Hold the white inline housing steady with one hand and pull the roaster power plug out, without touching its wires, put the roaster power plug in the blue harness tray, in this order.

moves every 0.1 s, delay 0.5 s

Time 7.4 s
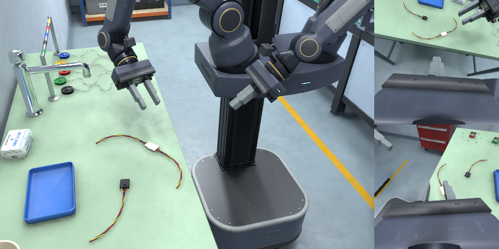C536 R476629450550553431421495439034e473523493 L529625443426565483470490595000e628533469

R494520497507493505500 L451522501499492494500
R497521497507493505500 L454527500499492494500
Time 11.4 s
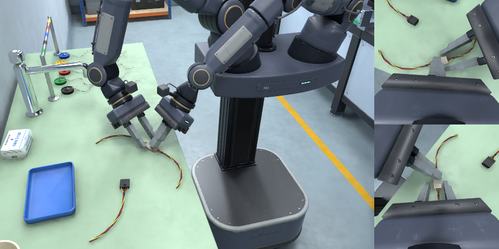C536 R474655442553573458438500421034e465538478 L477653437445576466447500585000e565559481

hold
hold
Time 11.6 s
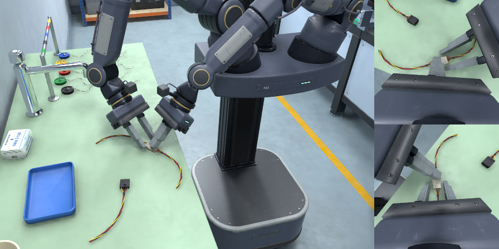C536 R474655441553573458438500421034e465538478 L477653437445576466447500585000e565559481

hold
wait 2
R501500500
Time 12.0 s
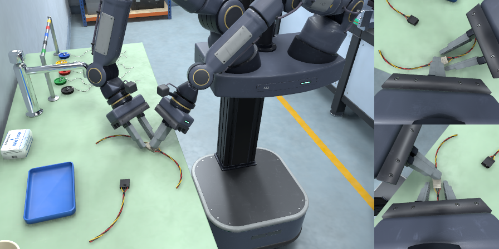C536 R474655441554573458439500421034e465538478 L477653437445576466447500585000e565559481

hold
L504522503
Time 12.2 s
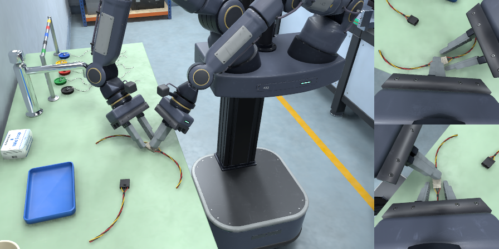C536 R474655441554573458439500421031e465538477 L477653437445576466447500585000e565559481

L504525504
R500500501 L505527504
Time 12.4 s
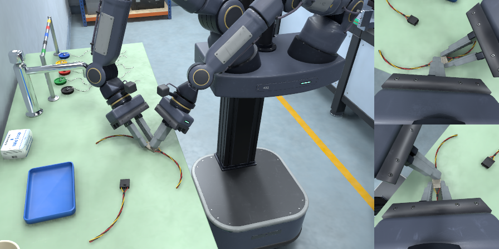C536 R474655441554573458439500421020e465538477 L477653437445576466447500585000e565559481

R498500503
R495500505
R493500507
R490500509
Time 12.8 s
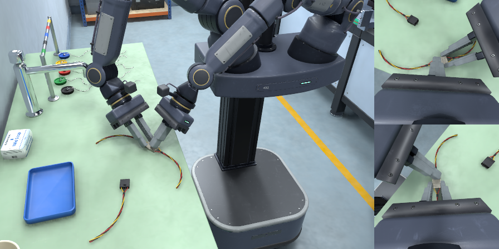C536 R474655441554573458439500421020e465538477 L477653437445576466447500585000e565559481

R487500511
R486499512 L505527503
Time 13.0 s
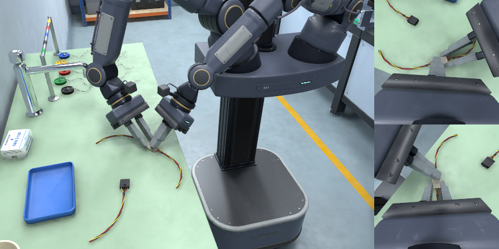C536 R474655441553573458439500421020e465538477 L477653437444575465447500585000e564559481

R487499511502501502500 L505527504
hold
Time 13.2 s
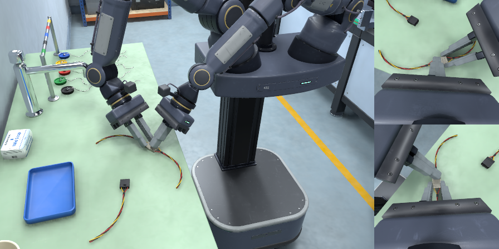C536 R474655441554573458439499421020e465538478 L477653437444575465447500585000e564559481

L505527504
R500501499 L505527504
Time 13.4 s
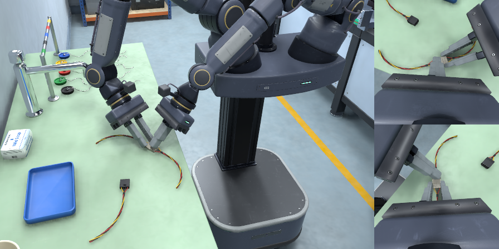C536 R473655441555572457439499421020e464539478 L477653437443575465447500585000e564559481

R498495499 L504518504
R493486498500502500500 L502502503
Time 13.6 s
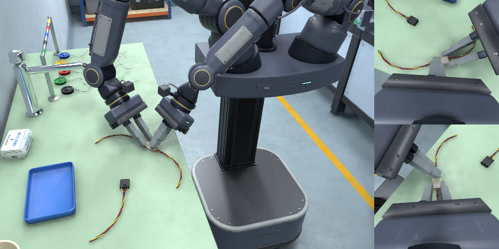C536 R472655443555572457439499421020e464539478 L477653437443575466448499585000e564559481

R487476489500505501500 L503489504e507493496
R480471477501511501500 L506479505e508483501
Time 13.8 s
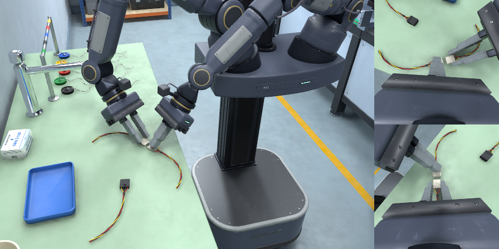C536 R470654445554573458438500421020e464538479 L477653437444575465448500585000e564559481

R475471466501515502500 L511471508
R473477459502516502500 L517471511
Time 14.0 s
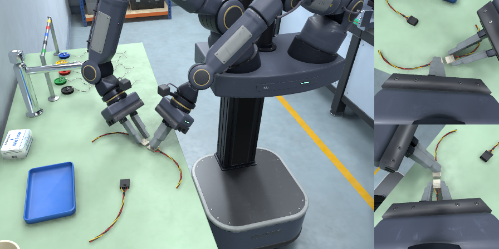C536 R470654445554573458439500421020e464538479 L477653437444575465448500585000e564559481

R473482455502516502500 L522470514
R473486454502517502500 L525473516
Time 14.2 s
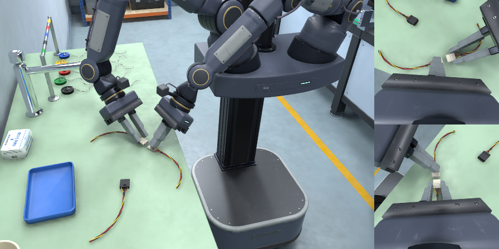C536 R468652444553573458438500422020e465537480 L476653437446577466447500585000e565559480

R473489453501517502500 L527476519
R472491453501517502500 L529479520
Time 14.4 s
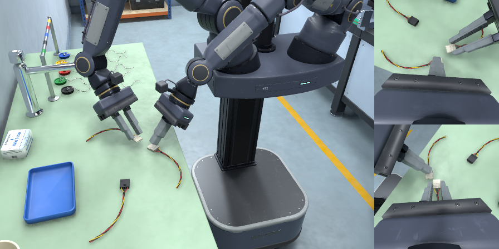C536 R464646440550574455433500426020e468533480 L477649438446578467447500585000e567556480

R472494454502516502500 L526484517
R471495453502517502500 L520490513
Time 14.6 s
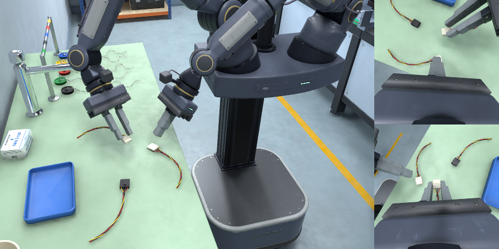C536 R458641431543575451425500434020e471531479 L481643440447578467447500585000e569549482

R472498454502517502500 L511496508
R471501454502517501500
